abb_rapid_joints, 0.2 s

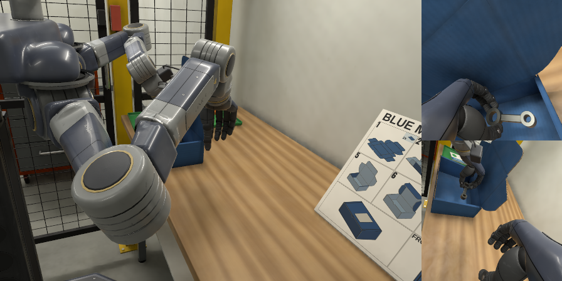R joints 73 88 -64 113 108 -78 -13, 396 -205 1024, 0 1 -100, 57 82 0, 46, tips 14 17 124, 21 78 125, 4 77 125, -13 77 122, -27 80 109. L joints 26 103 -93 122 66 -96 115, 403 83 939, 0 0 -100, -95 -32 0, 25, tips 15 -26 124, 23 -65 125, 6 -66 125, -10 -43 56, -22 -42 51. Torso joints 509. Base. Camera 113 -823 1321, 38 83 -40, 92 -39 6
T_ROB_R: MoveAbsJ [73.3,88.3,-64.4,113.1,107.7,-77.9,-13.0], vmax, fine, tool0;
T_ROB_R: g_MoveTo 45.7;
T_ROB_R: Set_thumb [14.5,16.6,124.3];
T_ROB_R: Set_index [21.3,77.5,125.2];
T_ROB_R: Set_middle [4.0,77.1,125.5];
T_ROB_R: Set_ring [-12.8,77.0,122.0];
T_ROB_R: Set_little [-27.3,79.8,109.1];
T_ROB_L: MoveAbsJ [25.9,103.0,-92.9,122.1,65.7,-96.3,114.6], vmax, fine, tool0;
T_ROB_L: g_MoveTo 24.9;
T_ROB_L: Set_thumb [15.1,-25.8,124.0];
T_ROB_L: Set_index [23.5,-65.2,125.0];
T_ROB_L: Set_middle [6.0,-66.1,125.0];
T_ROB_L: Set_ring [-10.1,-43.4,55.5];
T_ROB_L: Set_little [-21.9,-41.6,50.5];
Set_torso [509.1];
Set_base [0.0,0.0,0.0];

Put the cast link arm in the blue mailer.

T_ROB_R: MoveAbsJ [73.4,88.0,-64.6,113.2,107.6,-77.8,-13.2], vmax, fine, tool0;
T_ROB_R: Set_thumb [14.6,16.7,124.3];
T_ROB_R: Set_index [21.2,77.1,125.3];
T_ROB_R: Set_middle [3.5,77.5,125.4];
T_ROB_R: Set_little [-27.3,79.7,109.1];
T_ROB_L: MoveAbsJ [24.2,97.4,-101.9,121.8,57.0,-93.0,118.6], vmax, fine, tool0;
T_ROB_L: g_MoveTo 10.1;
T_ROB_L: Set_thumb [16.3,-38.8,120.9];
T_ROB_L: Set_index [22.6,-59.1,123.2];
T_ROB_L: Set_middle [5.5,-59.8,123.0];
T_ROB_L: Set_ring [-10.2,-43.7,55.3];
T_ROB_L: Set_little [-21.2,-40.8,51.1];
Set_torso [510.5];
Set_base [-0.2,0.0,0.0];
